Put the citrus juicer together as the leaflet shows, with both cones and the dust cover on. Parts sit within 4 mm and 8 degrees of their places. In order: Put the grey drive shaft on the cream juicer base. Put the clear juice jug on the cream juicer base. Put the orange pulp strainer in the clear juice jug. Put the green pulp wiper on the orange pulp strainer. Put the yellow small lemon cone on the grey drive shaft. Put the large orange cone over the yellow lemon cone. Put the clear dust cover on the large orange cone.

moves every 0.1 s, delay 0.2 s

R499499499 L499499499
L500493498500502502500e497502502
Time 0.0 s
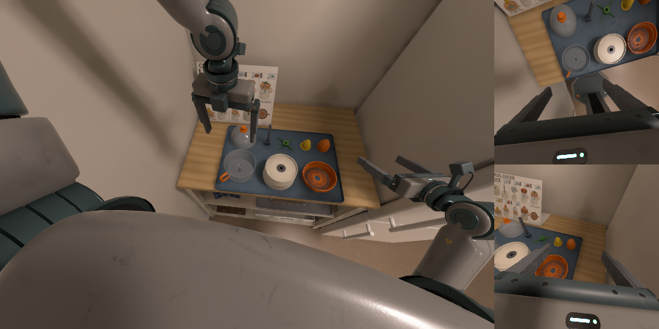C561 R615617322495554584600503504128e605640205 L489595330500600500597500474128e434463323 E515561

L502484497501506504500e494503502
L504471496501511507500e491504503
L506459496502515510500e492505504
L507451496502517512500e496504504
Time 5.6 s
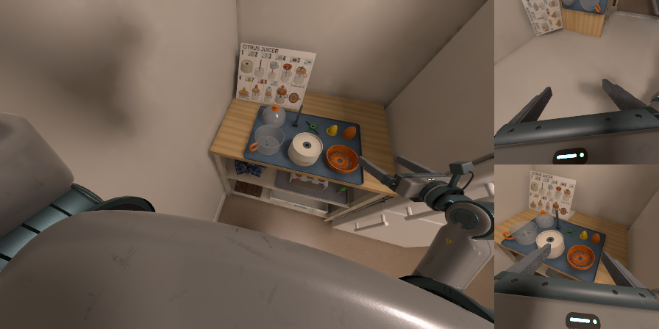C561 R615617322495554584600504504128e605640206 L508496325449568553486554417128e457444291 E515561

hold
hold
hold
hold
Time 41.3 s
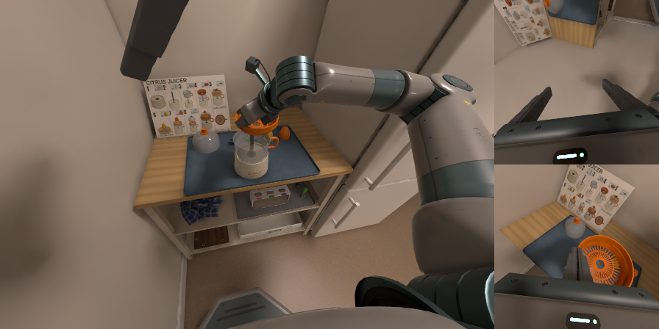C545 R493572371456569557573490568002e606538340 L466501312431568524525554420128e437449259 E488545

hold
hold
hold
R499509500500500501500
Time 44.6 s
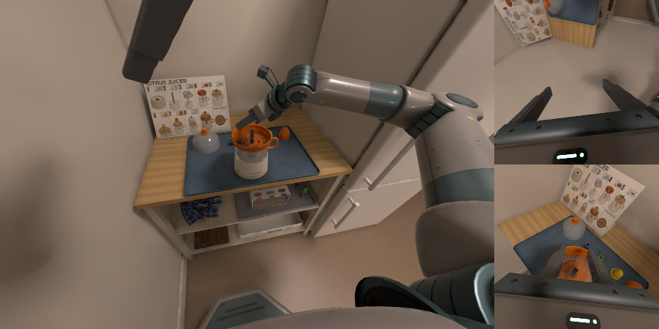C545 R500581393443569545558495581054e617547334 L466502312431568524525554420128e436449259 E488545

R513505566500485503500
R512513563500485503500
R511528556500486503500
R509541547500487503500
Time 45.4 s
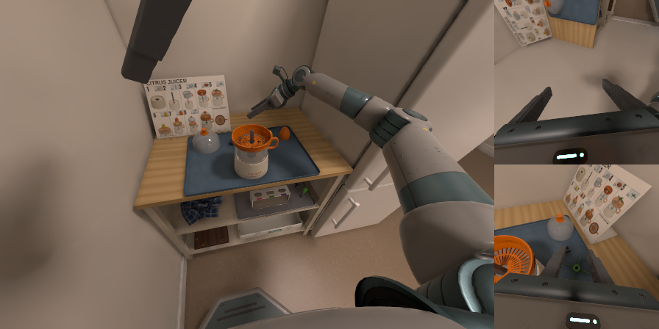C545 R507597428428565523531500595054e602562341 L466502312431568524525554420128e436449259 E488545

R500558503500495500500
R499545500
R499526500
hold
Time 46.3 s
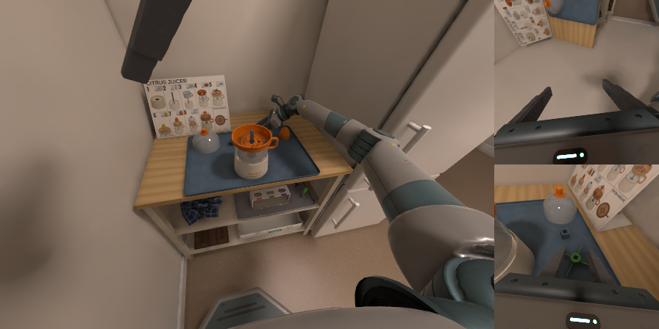C545 R507621430426565518524500597054e595574341 L466502312431568524525554420128e436449259 E488545

R496510500500499500500
R494518500
R492523501
R492524501
R493522501501500500500
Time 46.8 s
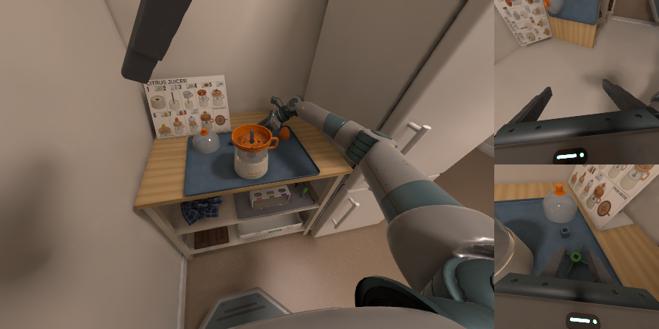C545 R506625431426565518523501597054e592577342 L466502312431568524525554420128e436449259 E488545

R495517500
hold
hold
R499500499500500500500
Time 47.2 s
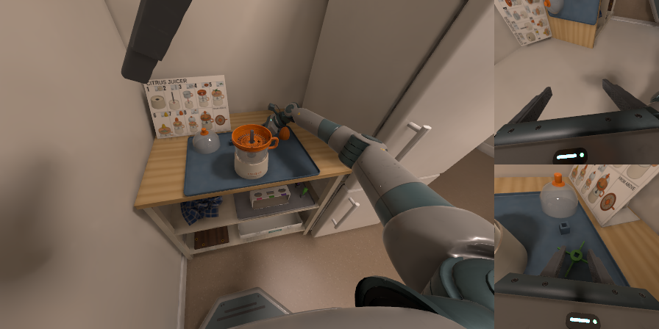C545 R504632431426564518523500597054e589580342 L466502312431568524525554420128e436449259 E488545

hold
hold
hold
R500499498500500500460
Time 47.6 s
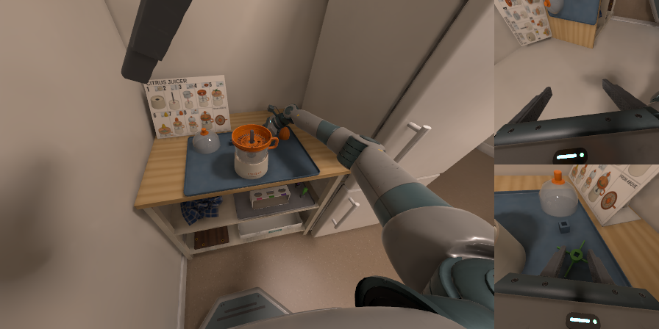C545 R504632431425564518523500597054e589580342 L466502312431568524525554420128e436449259 E488545

R500499498500500500460
R500499498500500500461
hold
R500496499
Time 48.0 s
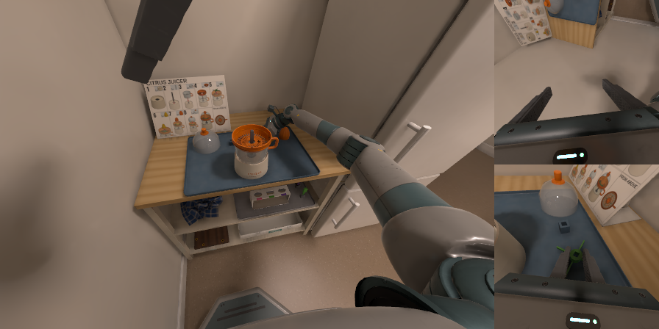C545 R504633431425564518523500597031e589580342 L466502312431568524525554420128e436449259 E488545

R500485499
R499469499
R499451499e508473505
R499437497
R499430493500503500500
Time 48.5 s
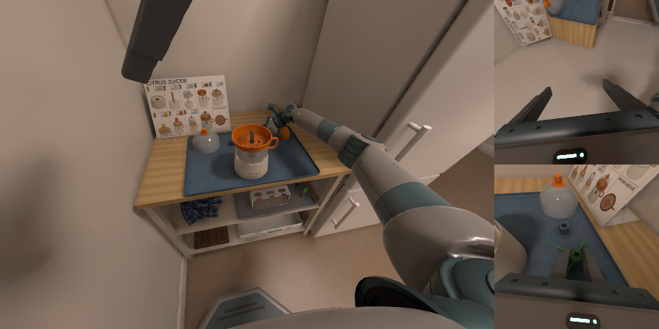C545 R504627431425564518523500597031e591576342 L466502312431568524525554420128e436449259 E488545

R499428489500506499500
R499430481500512500500
R500433474500517500500
R500437467500520500500
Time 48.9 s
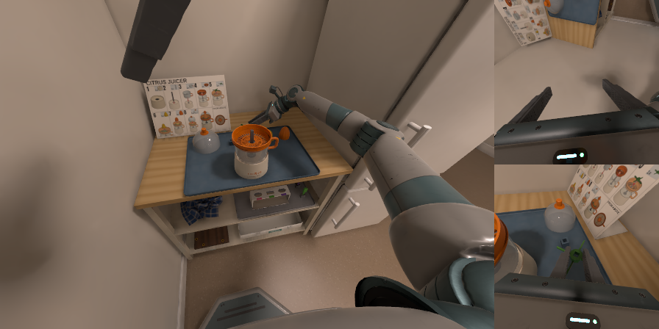C545 R504608430426565520526500597031e597567343 L466502312431568524525554420128e436449259 E488545

R500442461500522501500
R499450456500523501500
R500460450499524501500
R500472444499525500500
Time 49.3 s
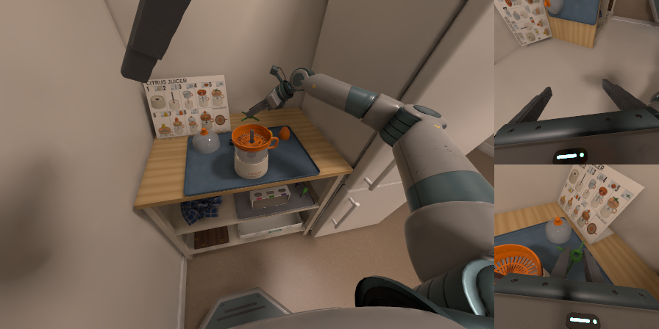C545 R505586420434565538549499587031e613550337 L466502312431568524525554420128e436449259 E488545

R501483438499525500500
R500493435500524500500
R501500436500523501500
R501502446500520501500
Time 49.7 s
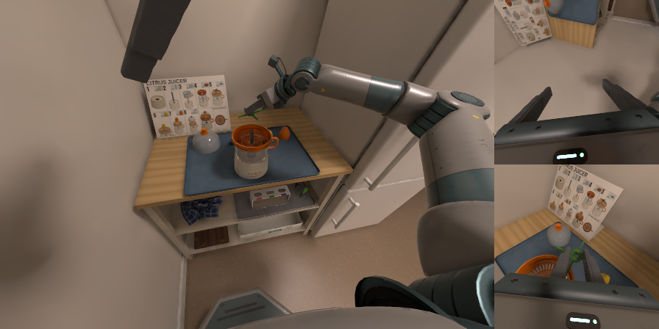C545 R505577402447565554571499571031e619544333 L466502312431568524525554420128e436449259 E488545

R501502458500515501500
R501501474499510500500
Re495496503
Le500500503
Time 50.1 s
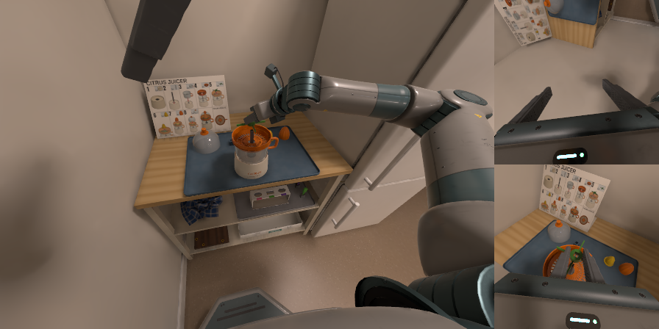C545 R505577385458564565584500555031e617544334 L466502312431568524525554420128e436449259 E488545

hold
R499499498
hold
R499503499
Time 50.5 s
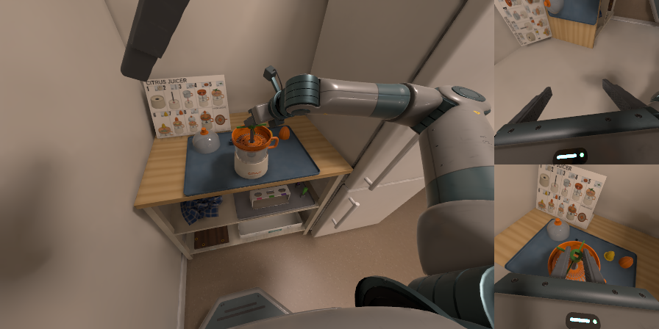C545 R506578383460564565586500552031e616543335 L466502312431568524525554420128e436449259 E488545

R500508499500499499500
R501513499499499498500
R501514499
R500511499
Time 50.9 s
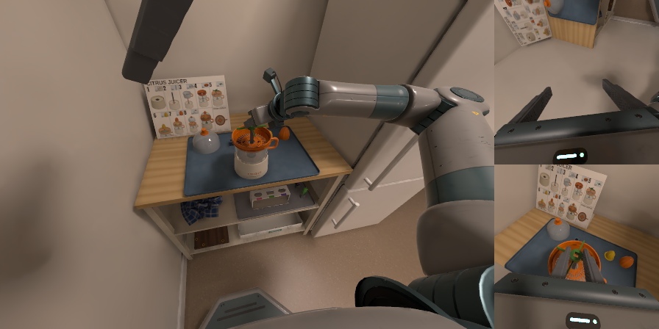C545 R506580383460565565585500552031e616544335 L466502312431568524525554420128e436449259 E488545

R500507499
hold
hold
hold
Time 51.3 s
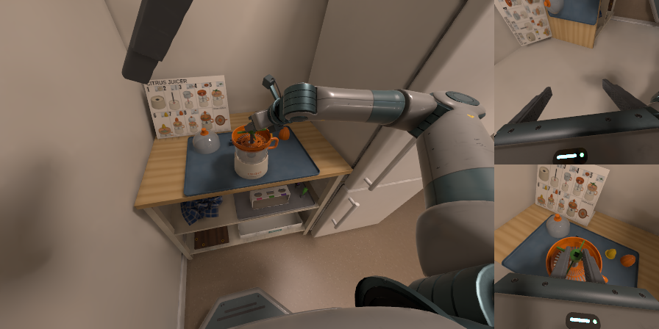C545 R506583383461566564585499553031e616546335 L466502312431568524525554420128e436449259 E488545

hold
R499508499
R499517499
R499525499
R499527499
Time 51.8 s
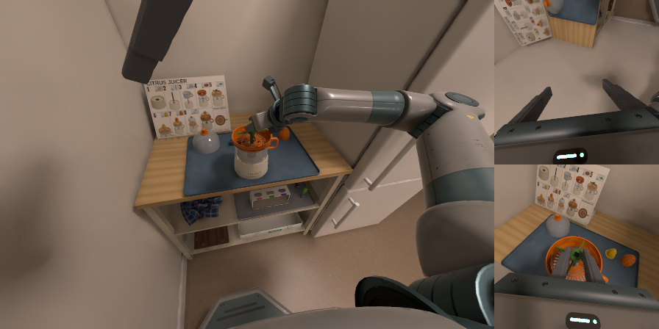C545 R506585383461566564585499553031e617547335 L466502312431568524525554420128e436449259 E488545

R499523499
R499518499
R499510499
hold
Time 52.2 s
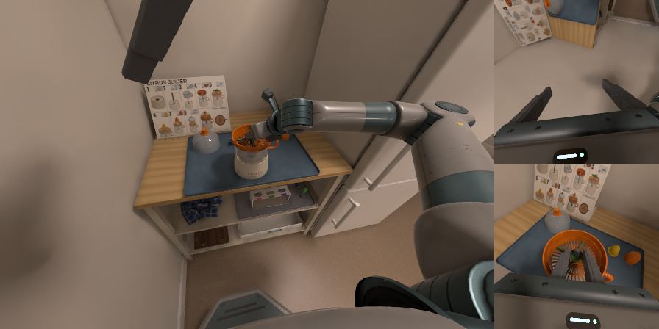C545 R506593384461566564585499553031e617553334 L466502312431568524525554420128e436449259 E488545

hold
hold
hold
R499501499500500499519
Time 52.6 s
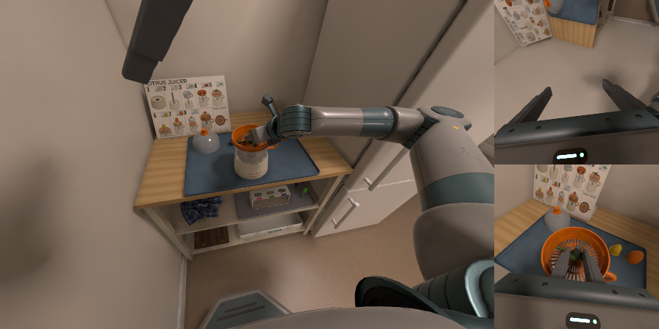C545 R506595384460565565585500553031e617554334 L466502312431568524525554420128e436449259 E488545

hold
R499499499
hold
hold
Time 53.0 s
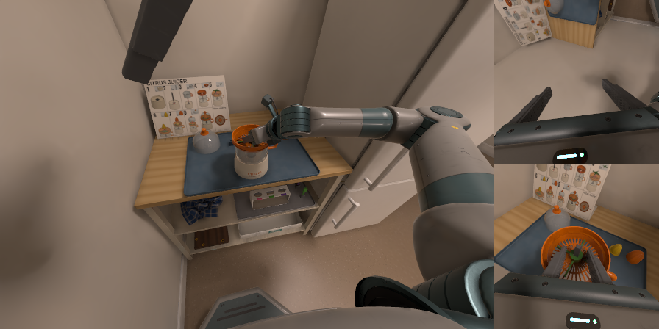C545 R506596384461566565585499553050e617554334 L466502312431568524525554420128e436449259 E488545

hold
hold
R501486496500500500516
R503472494e502481499
R505454492e505470497
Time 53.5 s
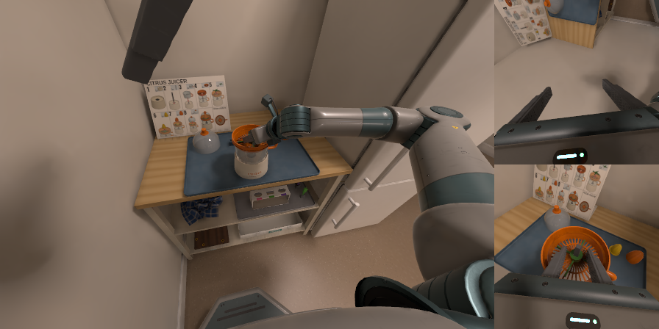C545 R506595383461566564585499553065e617553334 L466502312431568524525554420128e436449259 E488545

R508444493500501500500
R514445507500502500500
R520454525500503500500
R525471544500504500500
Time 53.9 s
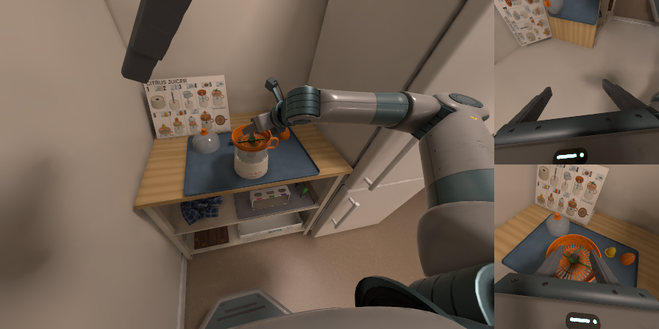C545 R508581382461565565585499552066e618546334 L466502312431568524525554420128e436449259 E488545

R526485556500505500500e507496495
R527493562501506500500e505500497
R527497564501506500500e500501500
R527500563501506500500
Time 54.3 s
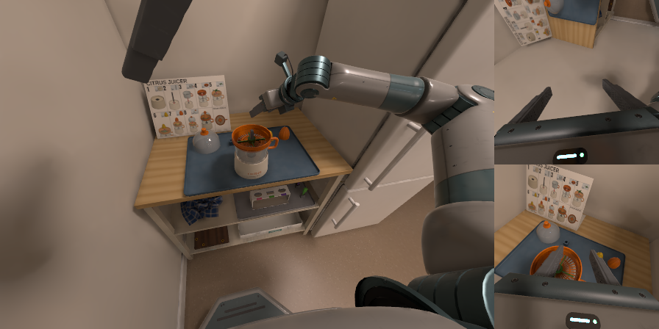C545 R516572396464566566588500548066e621541331 L466502312431568524525554420128e436449259 E488545

R527505562501506500500
R526516560501506501500
R524527556501506501500
R520542545501506500500
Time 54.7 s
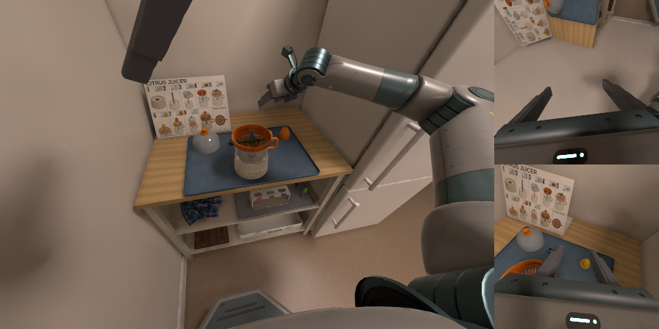C545 R526574419468566569591500542066e620543332 L466502312431568524525554420128e436449259 E488545

R515552534502505500500e493525505
R510562521
R506566512501503500500
R503568506
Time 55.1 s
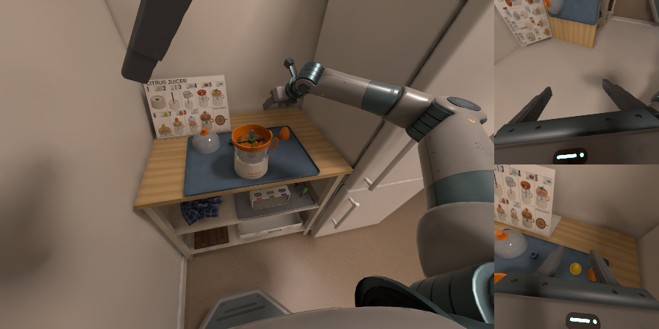C545 R531586432472565570593500537066e618548333 L466502312431568524525554420128e436449259 E488545

R502565504501502500500e495533500
R501555502
R500541501
R499524499500501500500
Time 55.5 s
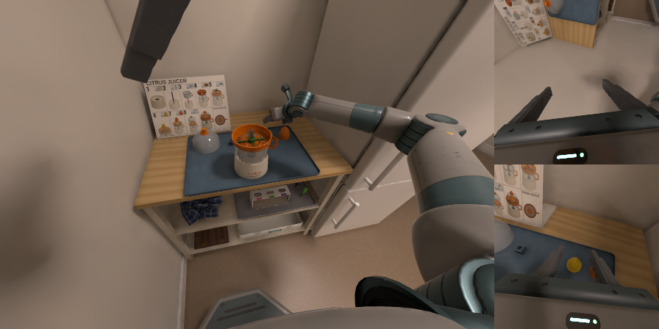C545 R533610435473565572594500535066e617560333 L466502312431568524525554420128e436449259 E488545

R499511499
hold
hold
hold
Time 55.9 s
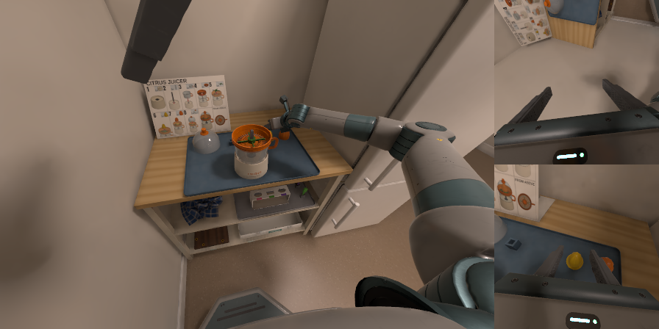C545 R533616435474564572594500534066e616564333 L466502312431568524525554420128e436449259 E488545

R499509501
R499519503
R498529505
R498532506
R498530506e490514503
